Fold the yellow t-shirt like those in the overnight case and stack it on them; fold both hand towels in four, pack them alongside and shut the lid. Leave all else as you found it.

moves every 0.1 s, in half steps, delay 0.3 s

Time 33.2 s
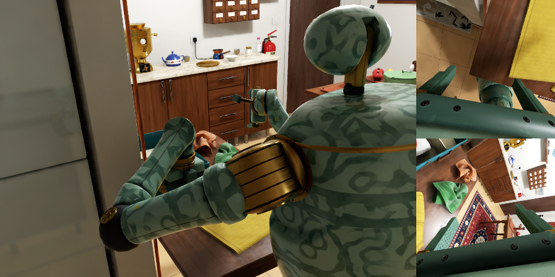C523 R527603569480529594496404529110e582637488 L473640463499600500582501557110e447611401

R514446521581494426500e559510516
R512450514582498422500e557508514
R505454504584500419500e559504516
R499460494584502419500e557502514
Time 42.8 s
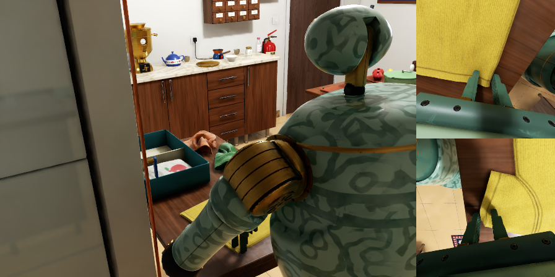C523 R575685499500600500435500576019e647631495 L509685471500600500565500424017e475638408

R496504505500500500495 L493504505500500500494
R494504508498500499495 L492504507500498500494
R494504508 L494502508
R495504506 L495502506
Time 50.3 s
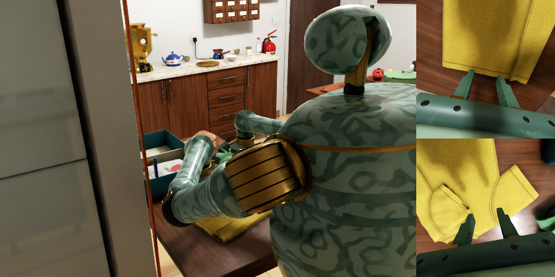C523 R524669559500600500435500576043e580611514 L483669503500600500565500424043e474621432

L523498487500504500500 B513497510
L525500487500504500500 B514497511
L525500487500504500500 B514496511
L525500487500504500500 B513496511
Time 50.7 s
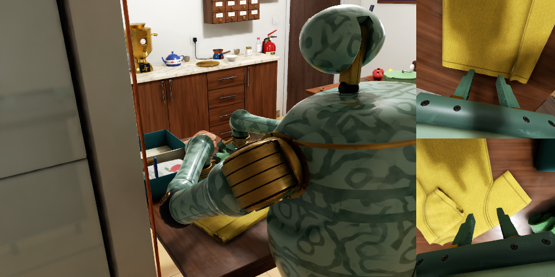C523 R519669562500600500433500574043e575611519 L483669503500600500565500424043e472622433

L525498487500504500500 B513497511
L521498489500504500500 B512497510
L517500491501504498500 B510498508
L515500494 B507498506
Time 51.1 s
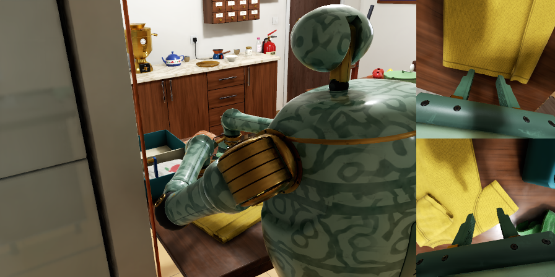C523 R511669566500600500431500572043e569611524 L483669504499600500565500424043e469624433

L509498495500502500500 B505499504
L505498497
hold
hold
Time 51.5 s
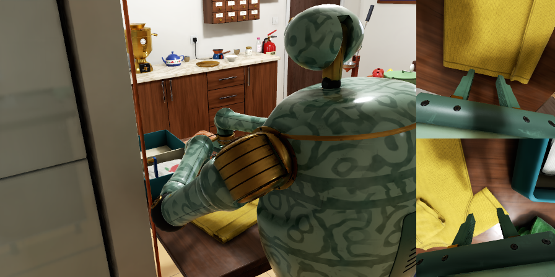C523 R506669568500600500429500571043e566611528 L483669504500600501565500424043e467625434

L501498498
hold
hold
L500498500
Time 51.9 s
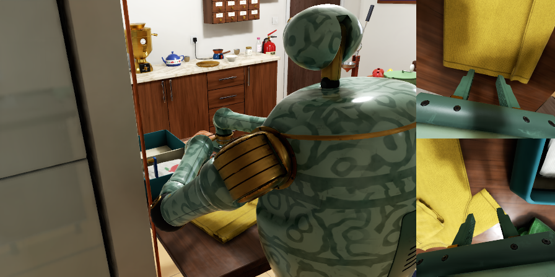C523 R506669568500600500429500570043e566611528 L483669504500600500565500424043e467625434

R501496498e503508502 Le496504502
Re505518507 L501496498e490510503
R500498500e507526511 Le485514506
Re507532513 Le481516508
R500496500e506536515 Le479518511
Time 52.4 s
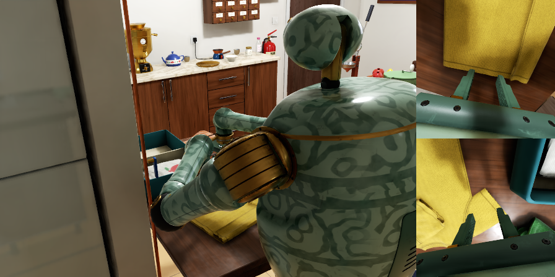C523 R506669568500600500429500570043e566613528 L483669504500600500565500424043e466626434

Re505538517 Le477518513
Re505538517 Le475518513
Re502538517 L500498500e473516515
Re502534517 Le473512515
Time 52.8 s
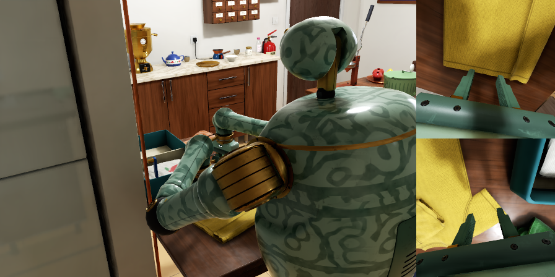C523 R506669568500600500429499571043e568621531 L483668503500600501565501424043e462630436

R500500500e502530517 L500500500e477510513
Re500524513 Le481508511
R501500498e500518510 L501500498e485506509
Re499510507 Le491504505
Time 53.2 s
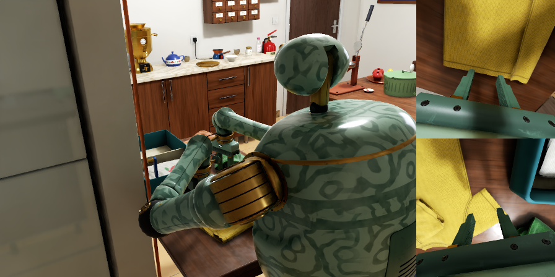C523 R506669569500600501429499571043e568629535 L483669504500600501565501424043e456633439

hold
hold
hold
R500504503 L495504503499500502500
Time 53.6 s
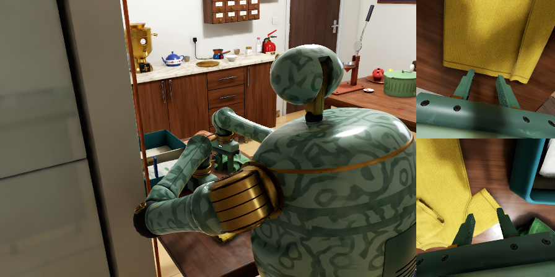C523 R506669568500600501429499571043e569631537 L483669504500600501565501424043e454634440

R500506510499502502500 L489504511498500503500
R499506517496504505500 L484506518495500506500
R500508523496504505500 L477508523494500508500
R499510530493504505500 L471508531493502509500
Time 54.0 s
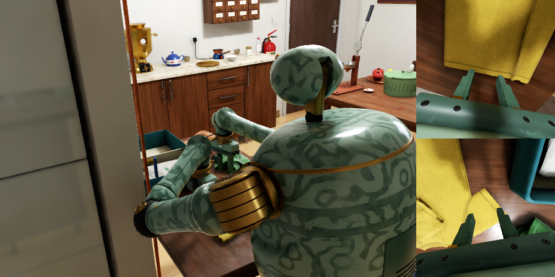C523 R506669570499600500430500571043e568631537 L482669505499600499565500424043e454633441

R497510533493506505500 L466510534491502511500
R498512534495506506500 L463512537490500513500
R500514533495506506500 L463512537490500513500
R501518528495506506500 L464512536490500513500
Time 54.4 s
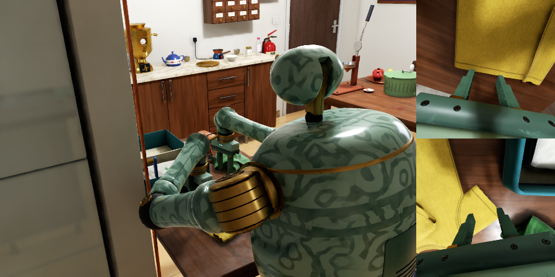C523 R505672576496600495432501574043e566628537 L475671511492599493565500424043e458631447

R500524520 L467514533491500511500
R498530509500502503500 L477524523495500509500
R499536502 L490538513
R500534500 L496540505
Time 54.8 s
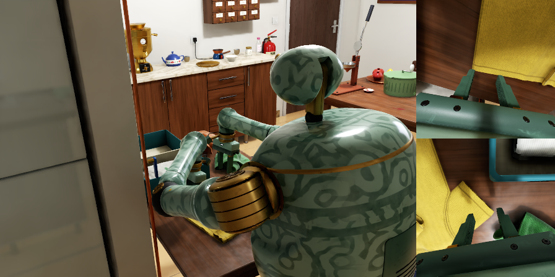C523 R505676582492599492435501576043e563624537 L467674519484597485565499424043e466627456

R500528500 L499536502
R500520500 L500528500
R501514498 L501520498
L501510498500500500500
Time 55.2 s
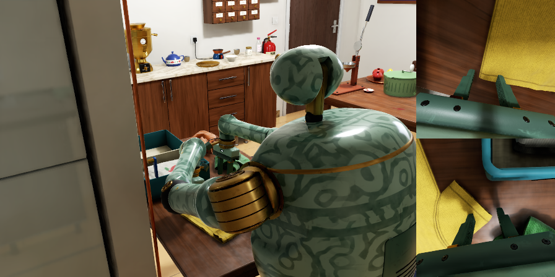C523 R505683583491599492435500576043e562625536 L466682521482597484565500424043e470629457

hold
hold
hold
R504508495500500500495 L505508494500500500495
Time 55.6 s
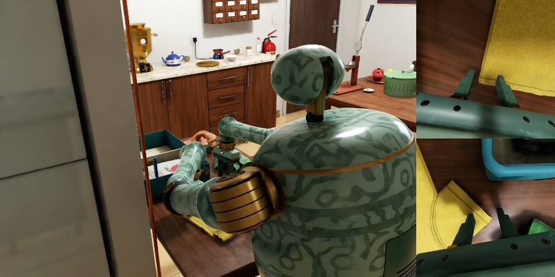C523 R505684582491599492435500576043e561625536 L466684521482597484565500424043e471629458

R507506491500500500489 L507508491500500500489
R509506492 L507508491
R507506495499500502490 L506508492502500501492
R508506493500500500490 L506508492
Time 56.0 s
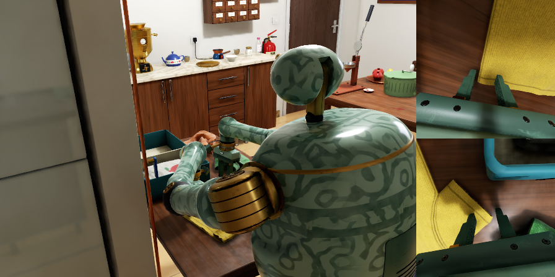C523 R506684581491599492435500576032e563627536 L466684520482597484564499424031e471630457

R505506494500500500497 L503508492500500500495
R505506494 L505508491
R507506495500500500493 L503508492500500500494
R509506492 L506508489e502516494
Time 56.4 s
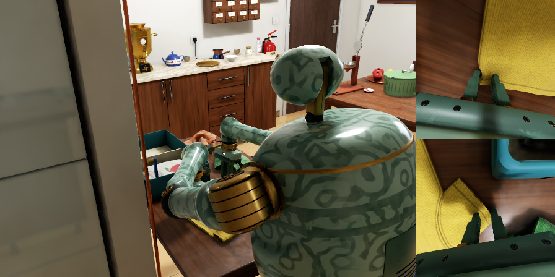C523 R507684580491599492435500576018e566629536 L468684519481597485564500423018e470631456

R509506492500500500503 L507508491
hold
R502506497498500499493 L502508494498498499494
R501506498498500499493 L501508496498498499494
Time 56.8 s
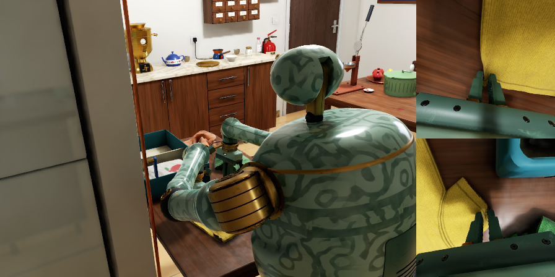C523 R508684579491599493435499576014e568632536 L469684518481597485564501423012e469633454

R501506498500500500494
hold
hold
hold
